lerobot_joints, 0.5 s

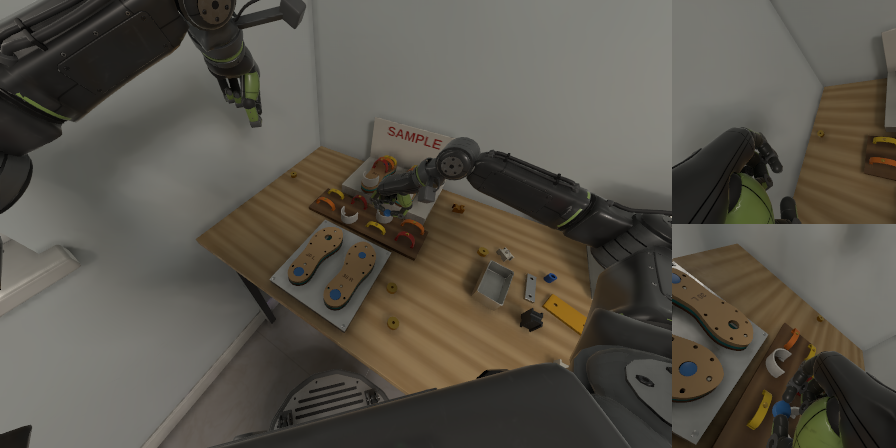R joints 65 63 -64 107 83 -60 -5, 484 -236 97, -1 -1 -100, 70 71 -1, 7, tips 18 31 107, 18 61 108, 6 45 63, -10 43 56, -22 41 51. L joints 107 19 -77 79 70 -92 58, 571 46 331, 0 1 -100, -100 0 0, 16, tips 17 -25 106, 17 -69 107, 6 -44 74, -10 -40 66, -21 -39 59. Torso joints 368. Base. Head -11 49. Camera 99 -17 534, 65 -13 -75, -20 -98 0
{"right_j1.pos": 64.7, "right_j2.pos": 63.2, "right_j3.pos": -64.0, "right_j4.pos": 107.3, "right_j5.pos": 83.3, "right_j6.pos": -59.8, "right_j7.pos": -5.2, "right_grip.pos": 7, "right_thumb_x.pos": 18.2, "right_thumb_y.pos": 31.2, "right_thumb_z.pos": 106.6, "right_index_x.pos": 18.1, "right_index_y.pos": 61.0, "right_index_z.pos": 108.2, "right_middle_x.pos": 6.3, "right_middle_y.pos": 44.6, "right_middle_z.pos": 63.1, "right_ring_x.pos": -9.8, "right_ring_y.pos": 42.7, "right_ring_z.pos": 55.8, "right_little_x.pos": -21.6, "right_little_y.pos": 41.4, "right_little_z.pos": 50.9, "left_j1.pos": 107.3, "left_j2.pos": 18.5, "left_j3.pos": -77.3, "left_j4.pos": 79.4, "left_j5.pos": 70.5, "left_j6.pos": -92.4, "left_j7.pos": 58.1, "left_grip.pos": 17, "left_thumb_x.pos": 17.2, "left_thumb_y.pos": -25.4, "left_thumb_z.pos": 106.0, "left_index_x.pos": 17.0, "left_index_y.pos": -69.0, "left_index_z.pos": 107.2, "left_middle_x.pos": 6.2, "left_middle_y.pos": -43.5, "left_middle_z.pos": 74.4, "left_ring_x.pos": -9.8, "left_ring_y.pos": -40.4, "left_ring_z.pos": 66.1, "left_little_x.pos": -21.4, "left_little_y.pos": -38.8, "left_little_z.pos": 59.5, "t1.pos": 368.0, "forward.pos": 0.0, "left.pos": 0.0, "turn_left.pos": 0.0, "pan.pos": -11.4, "tilt.pos": 48.7}

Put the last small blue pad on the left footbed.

{"right_j1.pos": 65.7, "right_j2.pos": 46.2, "right_j3.pos": -70.0, "right_j4.pos": 110.4, "right_j5.pos": 64.9, "right_j6.pos": -62.1, "right_j7.pos": 16.7, "right_grip.pos": 0, "right_thumb_x.pos": 18.1, "right_thumb_y.pos": 35.1, "right_thumb_z.pos": 103.9, "right_index_x.pos": 19.0, "right_index_y.pos": 55.6, "right_index_z.pos": 105.8, "right_middle_x.pos": 6.4, "right_middle_y.pos": 44.7, "right_middle_z.pos": 63.1, "right_ring_x.pos": -10.0, "right_ring_y.pos": 43.0, "right_ring_z.pos": 55.6, "right_little_x.pos": -20.9, "right_little_y.pos": 40.6, "right_little_z.pos": 51.6, "left_j1.pos": 107.3, "left_j2.pos": 18.5, "left_j3.pos": -77.4, "left_j4.pos": 79.5, "left_j5.pos": 70.4, "left_j6.pos": -92.4, "left_j7.pos": 58.2, "left_grip.pos": 17, "left_thumb_x.pos": 16.5, "left_thumb_y.pos": -25.1, "left_thumb_z.pos": 106.0, "left_index_x.pos": 16.6, "left_index_y.pos": -68.9, "left_index_z.pos": 107.1, "left_middle_x.pos": 6.5, "left_middle_y.pos": -43.5, "left_middle_z.pos": 74.8, "left_ring_x.pos": -9.8, "left_ring_y.pos": -40.4, "left_ring_z.pos": 66.2, "left_little_x.pos": -21.2, "left_little_y.pos": -38.8, "left_little_z.pos": 59.5, "t1.pos": 368.5, "forward.pos": 0.0, "left.pos": 0.1, "turn_left.pos": 0.0, "pan.pos": -11.3, "tilt.pos": 48.7}
